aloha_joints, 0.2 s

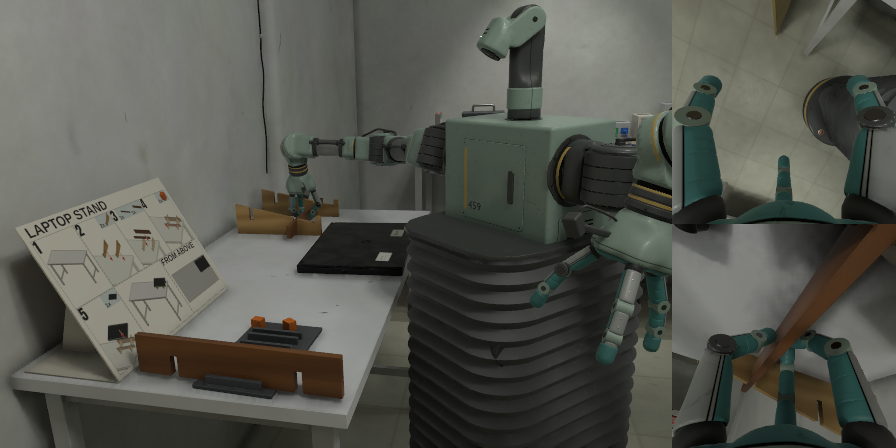R joints 111 110 -104 67 103 -113 40, 96 -826 785, -18 -20 -96, 70 -72 2, 12, tips 0 -19 145, 9 9 143, -6 9 145. L joints 94 98 -70 138 -111 105 -70, 305 388 920, 31 -15 -94, 16 -97 20, 142, tips 0 82 147, 70 -41 147, -71 -41 146. Torso joints 222. Base. Camera 890 793 1245, -47 -84 -27, -87 50 -5
[1.644, 1.706, -1.224, 2.408, -1.940, 1.841, -1.230, 1.00, 0.000, 0.082, 0.147, 0.070, -0.041, 0.147, -0.071, -0.041, 0.146, 1.942, 1.920, -1.815, 1.168, 1.796, -1.976, 0.698, 0.09, 0.000, -0.019, 0.145, 0.009, 0.009, 0.143, -0.006, 0.009, 0.145, 0.222, 0.000, 0.000, 0.000]

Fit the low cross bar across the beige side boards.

[1.644, 1.707, -1.224, 2.409, -1.940, 1.841, -1.229, 1.00, 0.000, 0.082, 0.147, 0.071, -0.041, 0.147, -0.071, -0.041, 0.146, 1.939, 1.919, -1.807, 1.170, 1.799, -1.984, 0.701, 0.33, 0.000, -0.036, 0.146, 0.026, 0.016, 0.146, -0.029, 0.018, 0.145, 0.222, 0.000, 0.000, 0.000]
